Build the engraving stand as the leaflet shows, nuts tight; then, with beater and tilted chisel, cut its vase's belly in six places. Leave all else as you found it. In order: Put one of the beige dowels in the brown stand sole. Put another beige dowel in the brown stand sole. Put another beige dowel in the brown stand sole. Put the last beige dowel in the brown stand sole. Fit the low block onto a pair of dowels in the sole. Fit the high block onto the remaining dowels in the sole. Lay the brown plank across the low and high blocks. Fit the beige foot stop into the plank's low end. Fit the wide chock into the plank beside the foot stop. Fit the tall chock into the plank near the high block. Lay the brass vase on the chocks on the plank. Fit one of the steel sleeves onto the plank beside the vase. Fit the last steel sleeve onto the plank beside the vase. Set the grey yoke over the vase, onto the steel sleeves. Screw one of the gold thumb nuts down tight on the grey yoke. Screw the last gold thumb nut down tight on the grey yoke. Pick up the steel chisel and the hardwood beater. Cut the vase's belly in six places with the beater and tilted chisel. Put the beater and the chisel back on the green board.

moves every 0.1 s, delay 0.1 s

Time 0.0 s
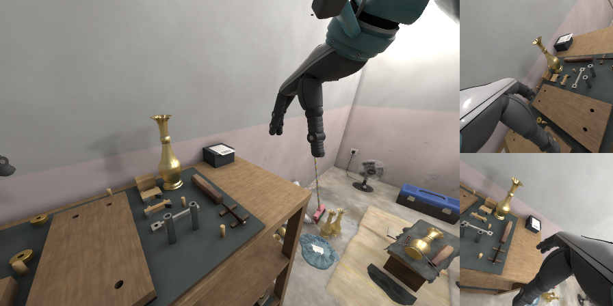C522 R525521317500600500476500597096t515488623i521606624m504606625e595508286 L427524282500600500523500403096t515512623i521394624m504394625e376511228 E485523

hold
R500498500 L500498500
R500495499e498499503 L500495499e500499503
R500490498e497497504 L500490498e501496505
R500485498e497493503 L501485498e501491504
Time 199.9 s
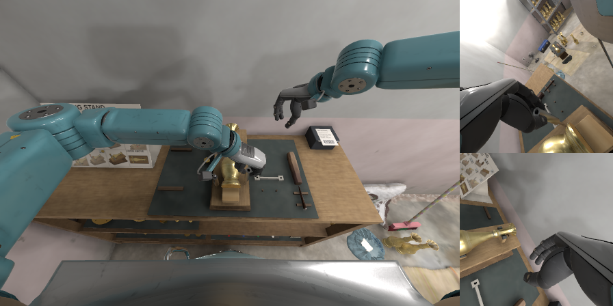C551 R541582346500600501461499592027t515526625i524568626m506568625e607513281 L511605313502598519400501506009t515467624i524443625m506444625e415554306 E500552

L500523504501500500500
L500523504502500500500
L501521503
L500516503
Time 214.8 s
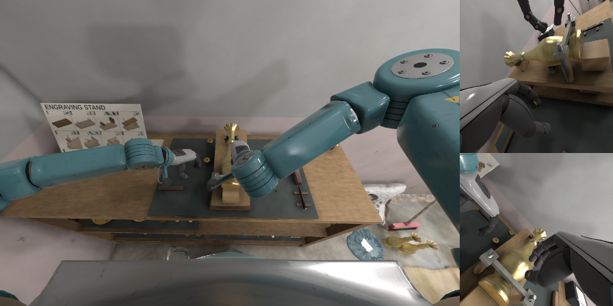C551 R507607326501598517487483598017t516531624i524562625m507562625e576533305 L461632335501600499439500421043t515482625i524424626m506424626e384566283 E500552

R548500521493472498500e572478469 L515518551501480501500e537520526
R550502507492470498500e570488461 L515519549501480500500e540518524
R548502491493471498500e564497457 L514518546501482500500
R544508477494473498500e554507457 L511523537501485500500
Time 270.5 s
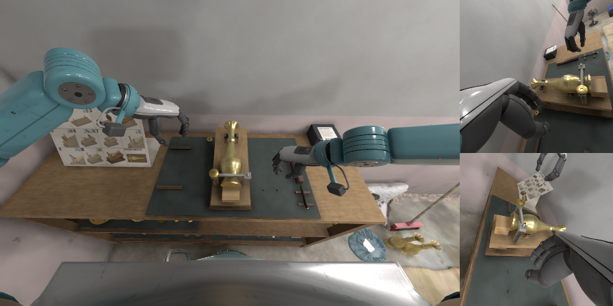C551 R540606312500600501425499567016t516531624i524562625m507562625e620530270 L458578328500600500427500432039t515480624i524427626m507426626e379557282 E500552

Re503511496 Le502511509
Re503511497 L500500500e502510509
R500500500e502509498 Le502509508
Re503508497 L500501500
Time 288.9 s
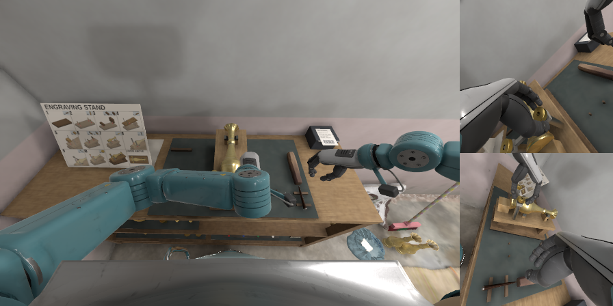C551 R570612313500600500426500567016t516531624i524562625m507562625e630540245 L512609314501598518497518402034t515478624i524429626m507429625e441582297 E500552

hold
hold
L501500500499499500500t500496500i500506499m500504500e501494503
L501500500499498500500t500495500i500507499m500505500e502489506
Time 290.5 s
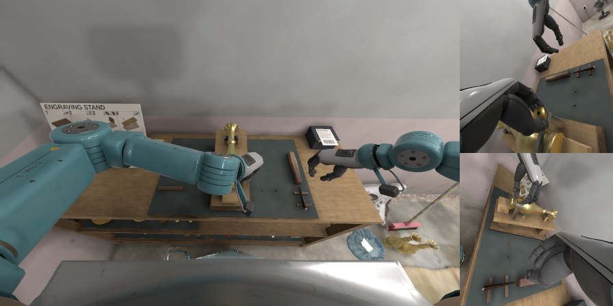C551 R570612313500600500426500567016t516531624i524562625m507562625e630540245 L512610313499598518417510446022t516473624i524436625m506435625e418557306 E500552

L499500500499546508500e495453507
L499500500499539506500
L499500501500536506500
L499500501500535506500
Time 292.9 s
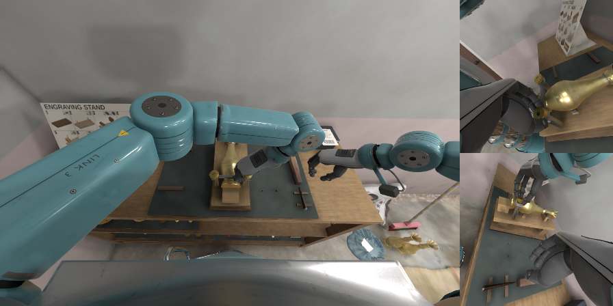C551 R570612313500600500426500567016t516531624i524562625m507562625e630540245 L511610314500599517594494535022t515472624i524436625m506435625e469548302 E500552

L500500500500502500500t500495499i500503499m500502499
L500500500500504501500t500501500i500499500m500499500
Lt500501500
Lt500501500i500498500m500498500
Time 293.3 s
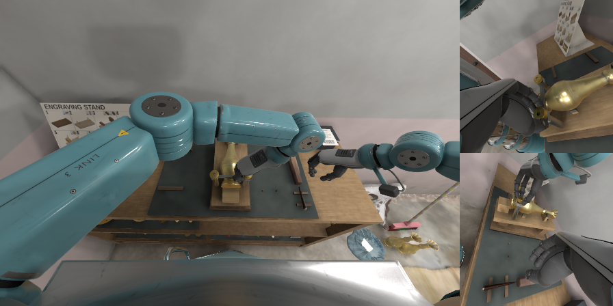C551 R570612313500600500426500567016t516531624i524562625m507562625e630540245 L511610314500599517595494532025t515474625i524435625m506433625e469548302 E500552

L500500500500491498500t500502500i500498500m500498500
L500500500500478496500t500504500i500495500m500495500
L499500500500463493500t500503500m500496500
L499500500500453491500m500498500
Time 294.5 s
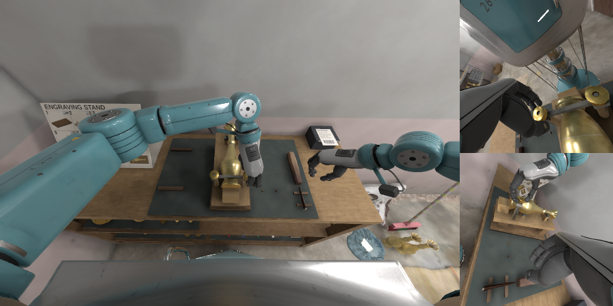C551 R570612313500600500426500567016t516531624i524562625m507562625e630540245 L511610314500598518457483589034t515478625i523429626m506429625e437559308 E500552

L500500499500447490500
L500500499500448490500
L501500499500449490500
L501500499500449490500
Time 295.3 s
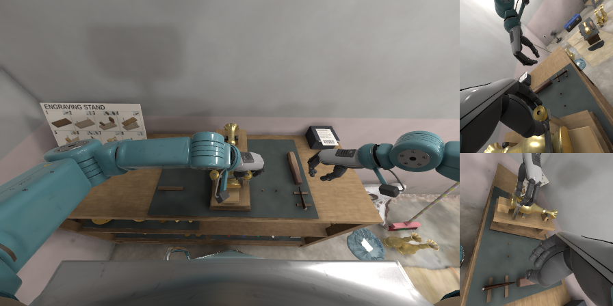C551 R570612313500600500426500567016t516531624i524562625m507562625e630540245 L511610313500598518414509449033t515477625i523429626m506429625e420578298 E500552

L501500500500446491500
L501500500500447491500
L501500499501456493500
L500500499501467496500e536519481
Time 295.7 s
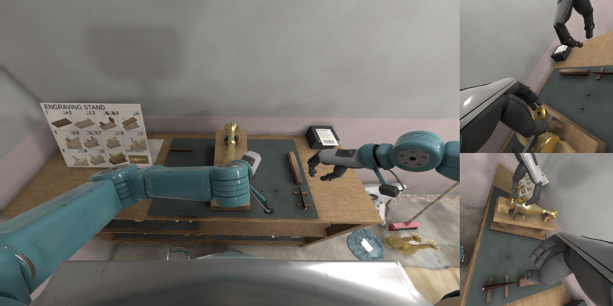C551 R570612313500600500426500567016t516531624i524562625m507562625e630540245 L512610314501599517475517405033t515477625i523429626m506429625e437590291 E500552

L500501500500482498500
L500501499500493500500e510507491
hold
hold
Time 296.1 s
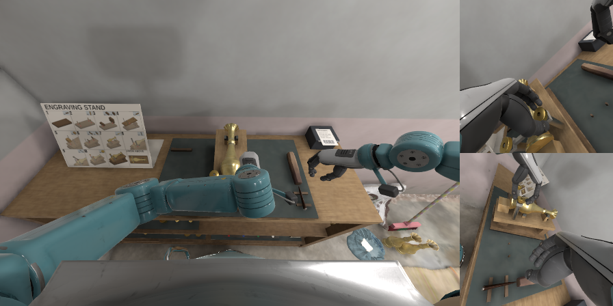C551 R570612313500600500426500567016t516531624i524562625m507562625e630540245 L512610314501598518498518402033t515477625i523429626m506429625e443594287 E500552

L501500500500500500500t500497500i500503500m500502500e504508491
L500500500500499500500t500494500i500505500m500505500e508515482
L500501500500498500500i500505500e508513484
L500501500500498500500t501500500i500506500m500505500e505507491
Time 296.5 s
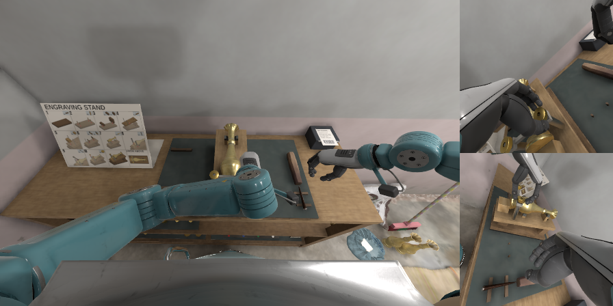C551 R570612313500600500426500567016t516531624i524562625m507562625e630540245 L512610314500598517499517402028t515474625i523433626m506432625e445598282 E500552

L500500500500498500500i500506500m500505500e503503496
L500500500500501500500t501497499i500501499m500501499
L500500500500512502500t501489498i500502499m500503499
L500500500500525504500t501482496i499505498m500505498
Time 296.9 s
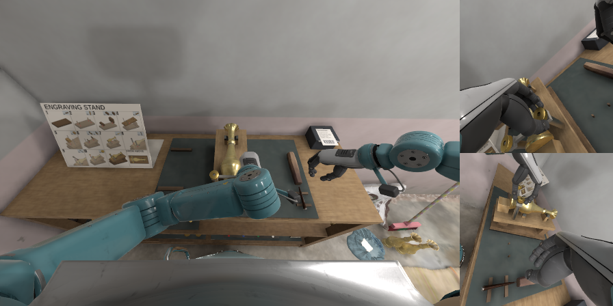C551 R570612313500600500426500567016t516531624i524562625m507562625e630540245 L512610314500598517498517402025t515475625i524436625m506434625e444599281 E500552

L500500500500540507500t501479494i499509498m500508497
L499501500500552509500e451482519
L499500501500558510500i499509497m500509496
L499500501500559510500m500509497
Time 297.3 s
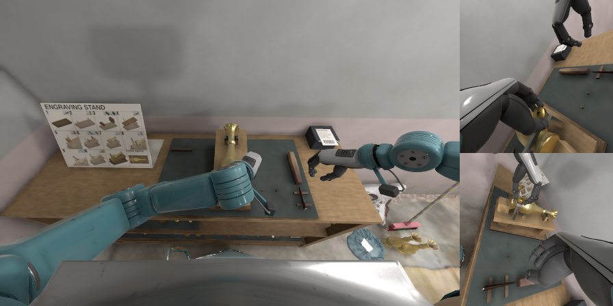C551 R570612313500600500426500567016t516531624i524562625m507562625e630540245 L512610313499598518439514422022t516472624i524436625m506435625e427592289 E500552

L499500501499559510500
L499500501499558510500
L499500501499558510500
L499500501499558510500
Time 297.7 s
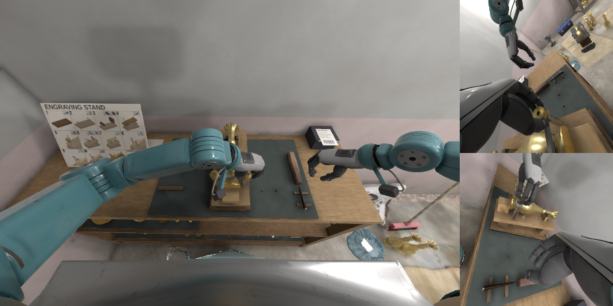C551 R570612313500600500426500567016t516531624i524562625m507562625e630540245 L511610313499598519400500496022t516472624i524436625m506435625e419577299 E500552

L500500502499559510500
L500500502499559510500
L500500501499559510500
L500500501500559510500t499482495
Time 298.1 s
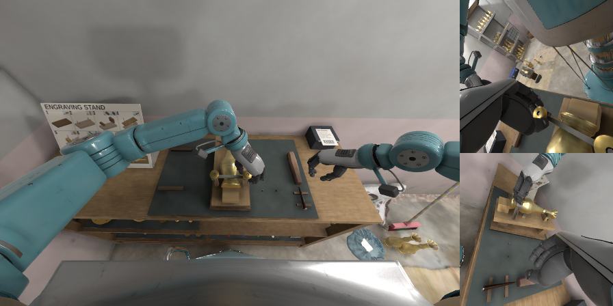C551 R570612313500600500426500567016t516531624i524562625m507562625e630540245 L511610314501598518432487572022t516472624i524436625m506434625e432566306 E500552

L501500501500559511500
L501500500500559511500e556464505
L501500501500559511500
L500500501500559511500e548476493
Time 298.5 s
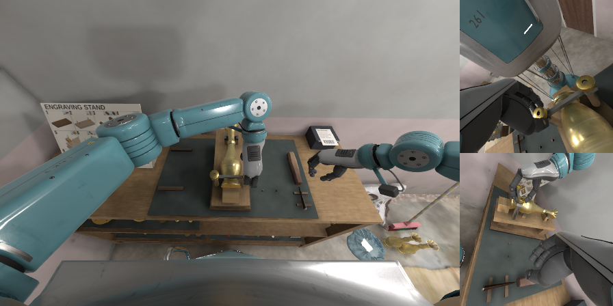C551 R570612313500600500426500567016t516531624i524562625m507562625e630540245 L511610314502598517513483598022t516472625i524436625m506435625e454555307 E500552

L500500501501559511500
L500500501501557511500t498481494
L501500500500547509500
L501500500500534507500
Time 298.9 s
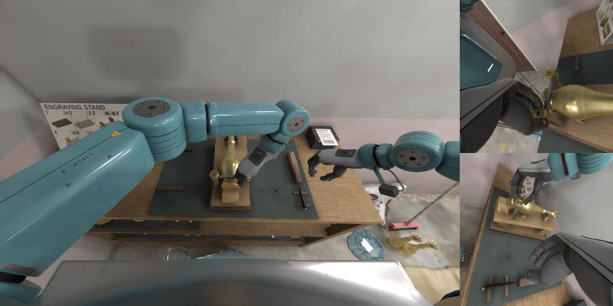C551 R570612313500600500426500567016t516531624i524562625m507562625e630540245 L511610314501599517583490555022t515472624i524436625m506435625e467550303 E500552

L500500500501518504500
hold
hold
L500500500500502500500t500486496i499507498m500507497
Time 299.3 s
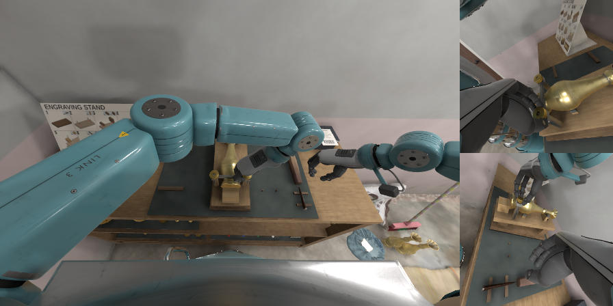C551 R570612313500600500426500567016t516531624i524562625m507562625e630540245 L511610314500599517593493535022t515472624i524436625m506434625e468549302 E500552

L500500500500504501500t500495499i499502499m500502499
L500500500500504501500t500501500i500499500m500499500
L500500499500501500500t500501500m500499500
L500500500500489498500t500502500i500498500m500498500
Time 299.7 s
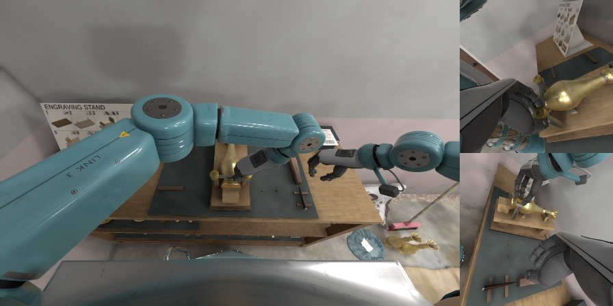C551 R570612313500600500426500567016t516531624i524562625m507562625e630540245 L511610314500599517595494531025t515474625i524435625m506433626e469549302 E500552

L500500500500476496500t500502500i500498500m500498500
L500500500500460493500t500504500i500496500m500496500
L499500499500448490500
L499501500500443489500m500498500e468503512
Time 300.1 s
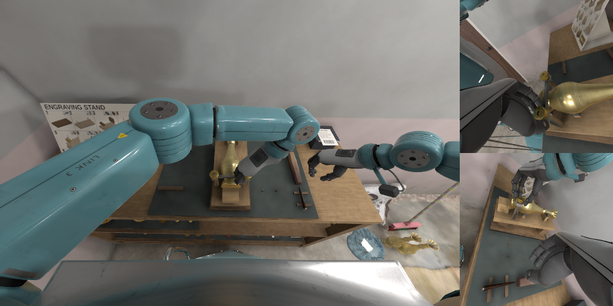C551 R570612313500600500426500567016t516531624i524562625m507562625e630540245 L511610314501598517572487568031t515477625i524431625m506430626e463553304 E500552

L499501500500442489500
L499499500500442490500t500499500e451507510
L500500499499442489500t500499500i499499500
L500500500499442489500e444511502
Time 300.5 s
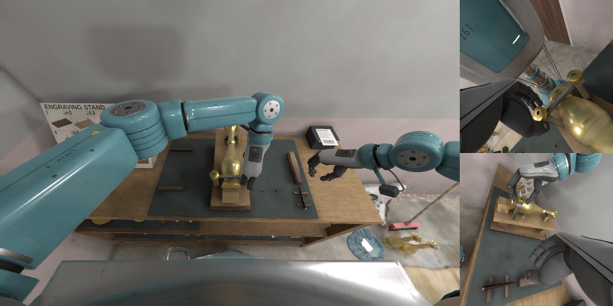C551 R570612313500600500426500567016t516531624i524562625m507562625e630540245 L511610314500598518494482598034t515478625i524430625m506429626e444555308 E500552

L500500500500442489500
L500500499500443489500
L500500498500444489500
L500500499500447489500
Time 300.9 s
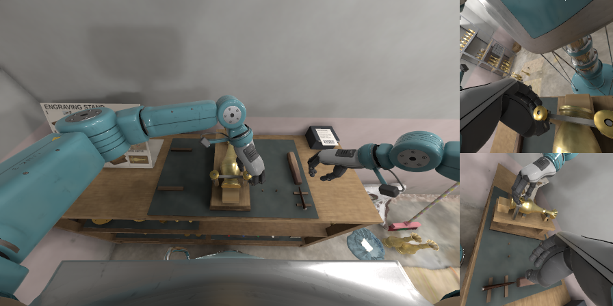C551 R570612313500600500426500567016t516531624i524562625m507562625e630540245 L511610314500598518420489559034t515477625i524429625m506429626e423559307 E500552

L501500499500450490500
L501500499500451490500
L501500499500451490500
L501500499500449490500
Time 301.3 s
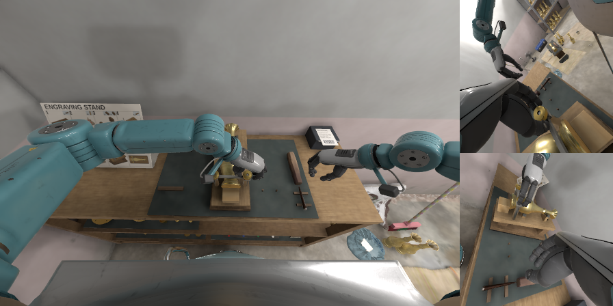C551 R570612313500600500426500567016t516531624i524562625m507562625e630540245 L511610314500598518401502489034t515477625i524429625m506429626e415566303 E500552

L501500500500445490500
L502500500501442490500
L501500500501441490500
L501499500501445491500
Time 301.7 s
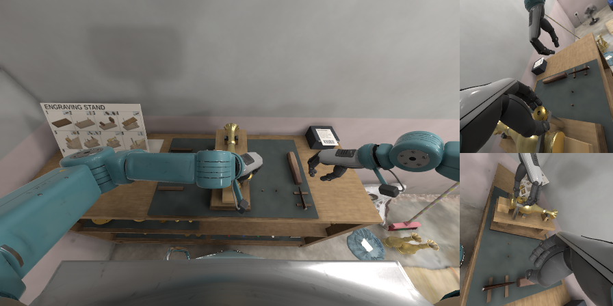C551 R570612313500600500426500567016t516531624i524562625m507562625e630540245 L512610314501598517440514421034t515477625i524429625m506429626e428583296 E500552

L500500499500455493500e545518488
L500500499500469496500
L500500499501484499500
hold
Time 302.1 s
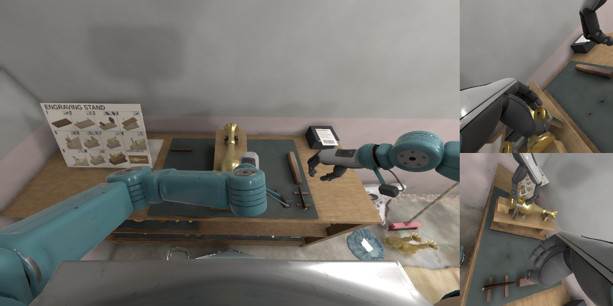C551 R570612313500600500426500567016t516531624i524562625m507562625e630540245 L511610314501598517492517402034t515477625i524429625m506429626e440588293 E500552

hold
hold
L501500500500499500500t500495500i500503500m500504500e500495505
Lt500494500i500504500m500506500e500489509
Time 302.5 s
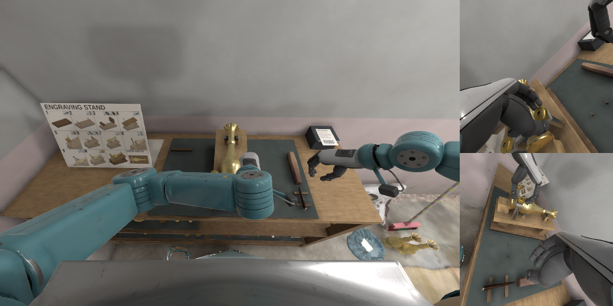C551 R570612313500600500426500567016t516531624i524562625m507562625e630540245 L512610314500598518497518402033t515477625i524429625m506429626e442588293 E500552

L500500500499498499500t500494500i500504500e499482514
L499500501499498499500t500500499i500504500m500506499e499478516
L499500501500498500500i500504500m500501499e500484511
L500500500500501501500i500504500e499492505
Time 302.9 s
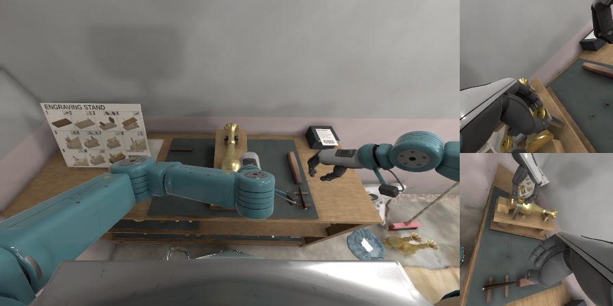C551 R570612313500600500426500567016t516531624i524562625m507562625e630540245 L512610314500598518499518402026t515475625i524434625m506434626e442580298 E500552

L500500499500512502500t500499500i500502500
L500500500500525504500t500493499i500502499m500504499
L500501500499540507500t501487497i499505498m500508498
L499501500499552510500t501486497i499506498e453470512
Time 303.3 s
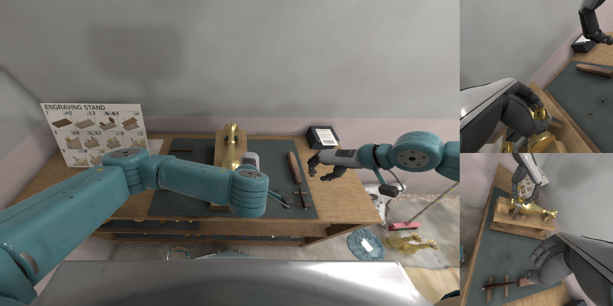C551 R570612313500600500426500567016t516531624i524562625m507562625e630540245 L512610314500598518475517405024t515474624i524436625m506435625e433576301 E500552

L499500499500557510500t501485496i499506498m500507497
L499500499499558510500t500484496i499507498m500508497
L499501499499557510500t500483495e472455508
L499501499499555509500m500509497
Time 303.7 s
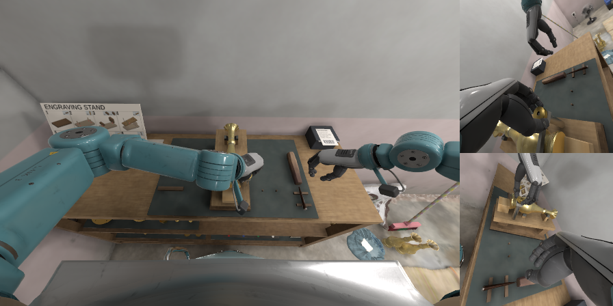C551 R570612313500600500426500567016t516531624i524562625m507562625e630540245 L512610313499598518411507455022t516473624i524436625m506435625e417559306 E500552

L498500500499549508500e500452509
L499500501499542507500
L499500502499539507500
L499500502499541507500
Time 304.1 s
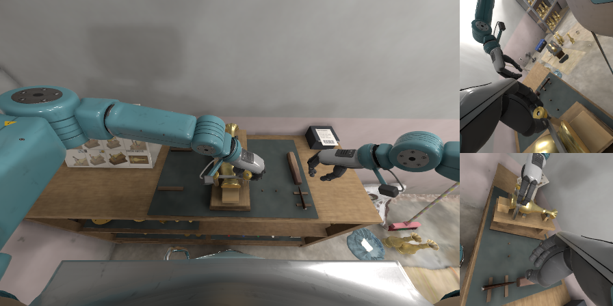C551 R570612313500600500426500567016t516531624i524562625m507562625e630540245 L511610313500598519402496521022t516472624i524436625m506435625e420544309 E500552

L500500501500543507500e522515503
L500500501500546508500t499485496i499508498
L500500501500552510500
L500500501500557511500e554499502
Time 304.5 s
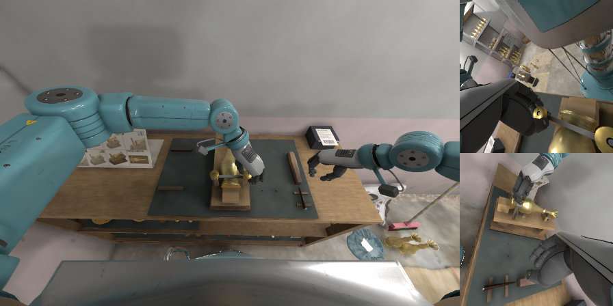C551 R570612313500600500426500567016t516531624i524562625m507562625e630540245 L511610314501598518429488569022t517472624i524435625m506435625e428548310 E500552

L500500501500559511500
L500500501500559511500e557502493
L500500501500558511500
L500500501500558511500
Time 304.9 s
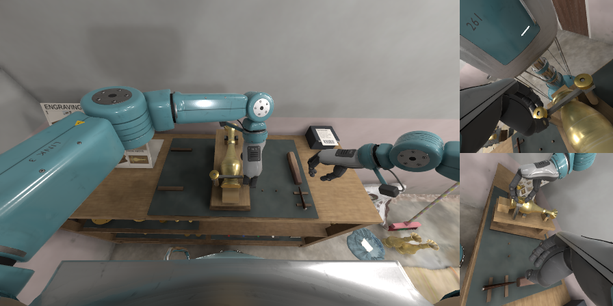C551 R570612313500600500426500567016t516531624i524562625m507562625e630540245 L511610314502598517517483597022t516472624i524436625m506435625e455549307 E500552

L500500501501559511500
L500500501501555511500e531500489
L501500500501544509500e518505492
L501500500500531506500
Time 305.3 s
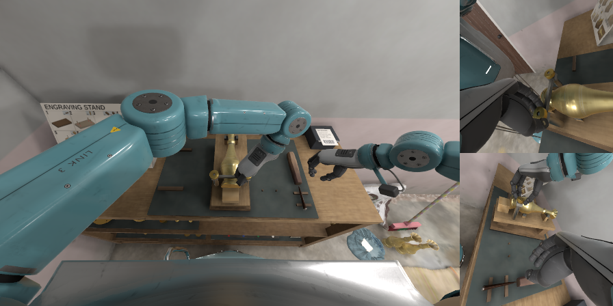C551 R570612313500600500426500567016t516531624i524562625m507562625e630540245 L511610314501599517579489560022t516472624i524436625m506435625e466548304 E500552

L500500500500516503500
hold
hold
L500500500500502500500t499490498i499505499m500506498
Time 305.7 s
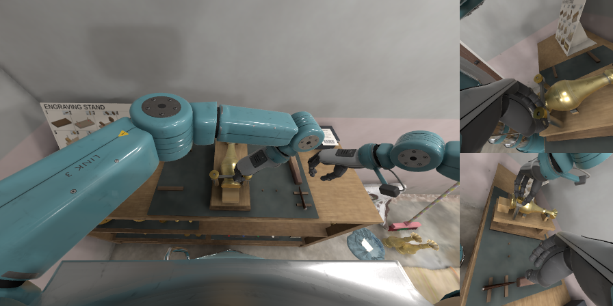C551 R570611313500600500426500567016t516531624i524562625m507562625e630540245 L511610314500599517594494535022t516473624i524436625m506435625e469548302 E500552

L500500500500503501500t500498500i500501500m500502500
L500500500500503501500t500501500i500499500m500499500
L501500500500501500500t500501500i500498500m500498500
L500500500500490498500t500501500i500498500m500498500
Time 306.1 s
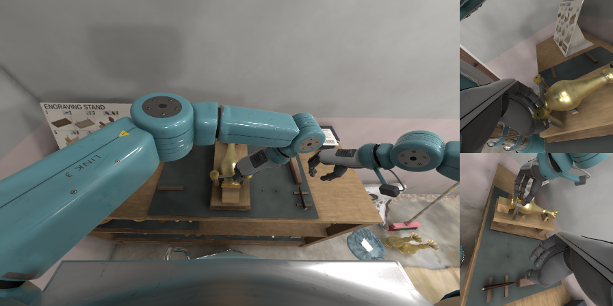C551 R570612313500600500426500567016t516531624i524562625m507562625e630540245 L511610314500599517595495531025t516474624i525435625m506434626e469548302 E500552

L500500500500476495500t500502500i500498500m500498500
L500500500500460493500t500503500i500497500m500497500
L499500500500448491500
L499501500500443490500t500501500i500498500e468511509
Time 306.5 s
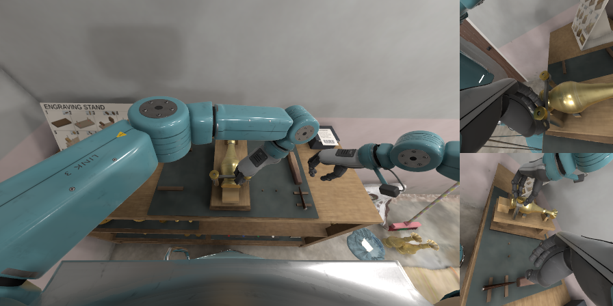C551 R570612313500600500426500567016t516531624i524562625m507562625e630540245 L511610314501599517572488568031t516477624i525432625m506430626e463552304 E500552

L499501500500443490500i500498500e459503511
L500500500500442490500
L500500500500442489500i499499500e445508508
L500500500500442489500
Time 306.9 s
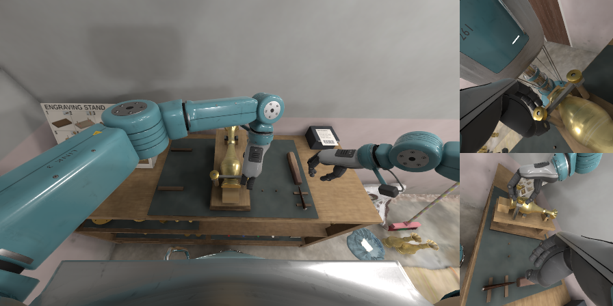C551 R570612313500600500426500567016t516531624i524562625m507562625e630540245 L511610314500598518494482598033t516477624i525430625m506429626e444555309 E500552

L499500499500442489500
L500500499500443489500
L500500499500445489500t499500500e454505492
L500500499500448490500
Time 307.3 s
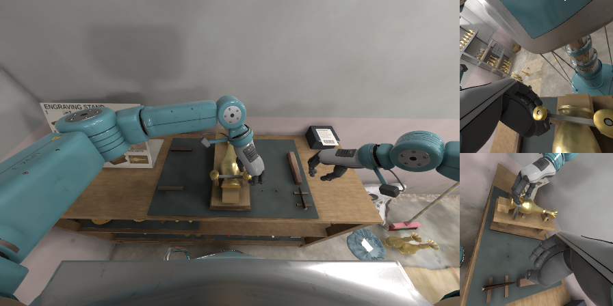C551 R570612313500600500426500567016t516531624i524562625m507562625e630540245 L511610314500598518427487567033t516477624i524430625m506429626e427558308 E500552

L501500498500451490500
L501500498500452490500
L501499499500451490500
L501500500500449490500
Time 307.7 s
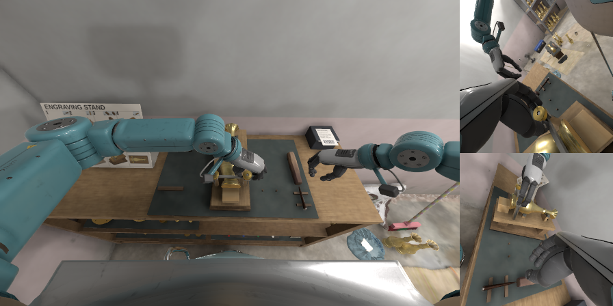C551 R570612313500600500426500567016t516531624i524562625m507562625e630540245 L511610314500598518400500500033t515477624i524430625m506429626e416562304 E500552

L501500500501445490500
L501499500501442490500
L502499500501441490500
L501500500501445491500
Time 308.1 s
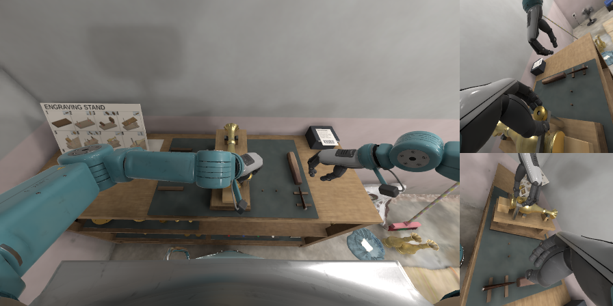C551 R570612313500600500426500567016t516531624i524562625m507562625e630540245 L512610314500598517439514422033t515477624i524430625m506429626e427581297 E500552

L500500500501456493500
L500500500500469495500
L500500499500484498500
hold
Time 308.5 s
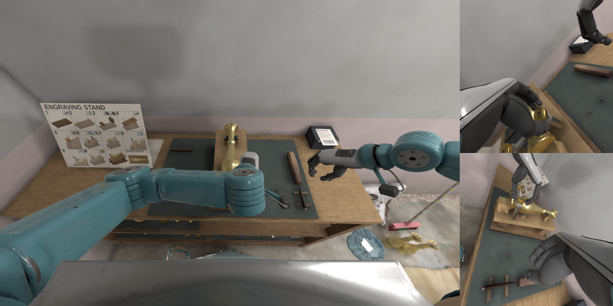C551 R570612313500600500426500567016t516531624i524562625m507562625e630540245 L512610314501598517490517402033t515477624i524430625m506429626e439588293 E500552

hold
L500501500500499501500t500498500i500501500m500502500
L499501500500498500500t500495500i500505500m500506500
L499501500500498500500t500495500
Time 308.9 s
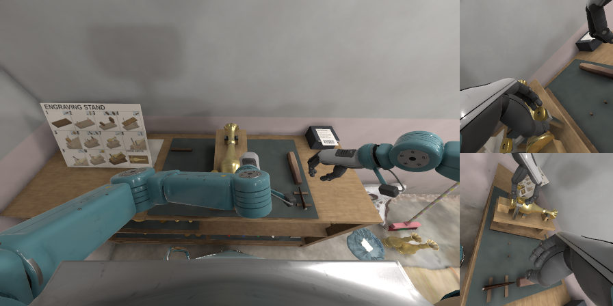C551 R570612313500600500426500567016t516531624i524562625m507562625e630540245 L512610314500598518495518402031t515476624i524430625m506430626e441588292 E500552

L500500500500498500500t500495500i500505500m500506500e501498502
Lt500501500i500505500m500501500
L500500500500501500500t501493498i500503499m500504498
L500501500500511502500t502481494i499508497m500509496
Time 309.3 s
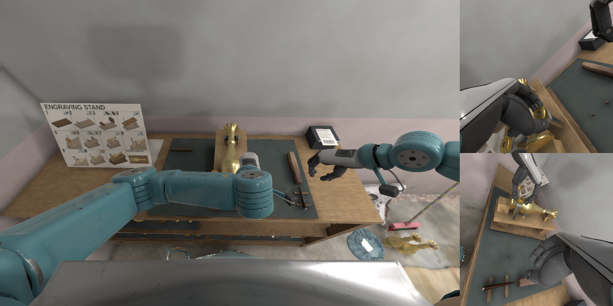C551 R570612313500600500426500567016t516531624i524562625m507562625e630540245 L511610314500598518497518402026t515475625i524435626m506434626e441588293 E500552

L500501500500523504500t503470489i498513495m499514494
L500500500500536506500t503469488i498514495m499514493
L499500500500547508500m499515494e455476514
L499500500500552509500
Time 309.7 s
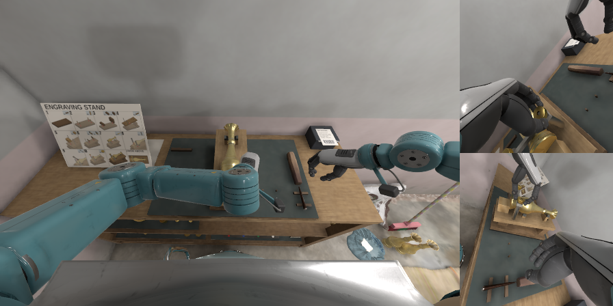C551 R570612313500600500426500567016t516531624i524562625m507562625e630540245 L511611314500598518458516411022t516472624i524436625m506436625e428582297 E500552

L499500500499553509500
L499500500499553509500t502471489
L499500500499553509500e480458513
L499500500499551509500
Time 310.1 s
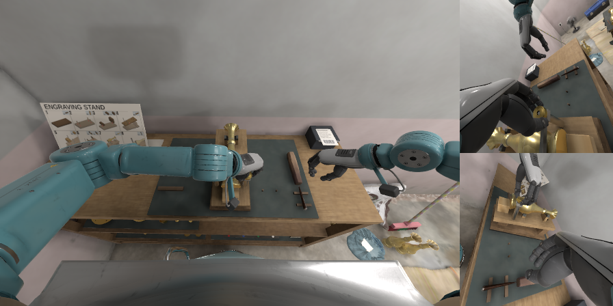C551 R570612313500600500426500567016t516531624i524562625m507562625e630540245 L511610313500598518406506466021t516471624i524435625m505435625e415567303 E500552

L499500500499549508500
L499500501500547508500e514472512
L499500501500546508500
L499500501500548509500
